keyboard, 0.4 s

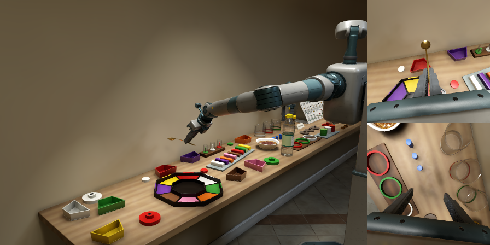R 770 640 2423, 0 100 0, -25 0 97, 94. L 12 550 1697, -46 75 48, 73 1 69, 6. Base. Camera 764, 0 26 97, 100 1 0

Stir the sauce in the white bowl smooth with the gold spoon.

L> d89 w72 k8 e8 l5 x6
